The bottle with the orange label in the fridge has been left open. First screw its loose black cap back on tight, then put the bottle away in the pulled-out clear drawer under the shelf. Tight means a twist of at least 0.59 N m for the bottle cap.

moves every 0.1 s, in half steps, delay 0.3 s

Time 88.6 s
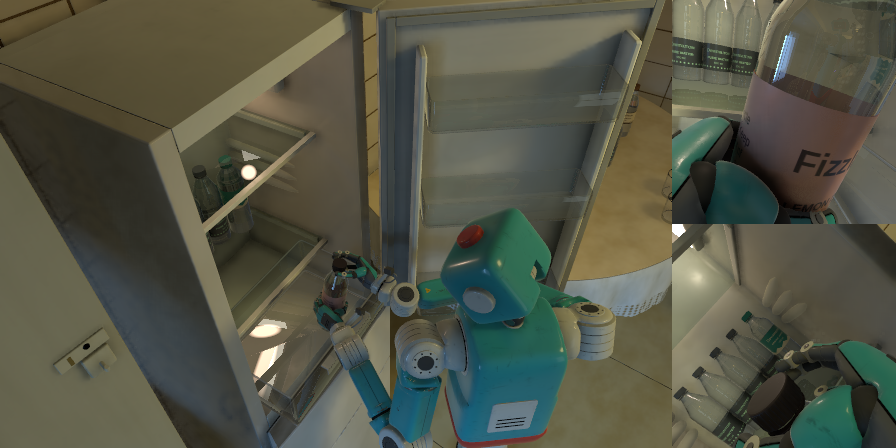C544 R485721446404472493491505599046t510503582i515558583m504559582r493527543l486525541e572729432 L481752447521534592592525469047t512497582i512438583m502443584r491441581l480441572e517761365

Rl500500499
Le506502510
Le516506516
R503498498501498502500t500499499i500501500m500501500r499500501l500500499 L503498498497510502500
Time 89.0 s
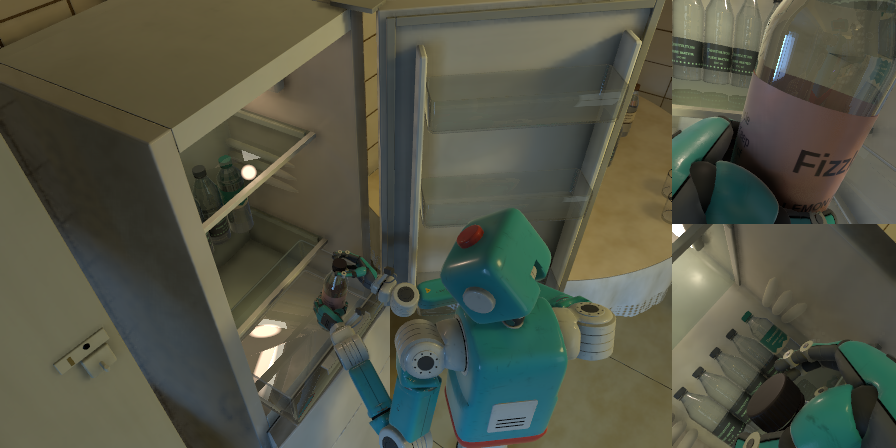C544 R485721446404472493491505599045t510503582i516558583m504558582r494526544l486525541e572729432 L481752447521534592592525469047t511497582i512438583m502443584r491441581l481441572e517761365

R505498497503494501500 L503498496491532505500e427478477
R505498497504490500500t500499500l500501499 L500498496486548508500
R505498497504488500500 L500496496483554507500
R506498499504488503500 L501496497482556505500t500454483l502502500e377410482
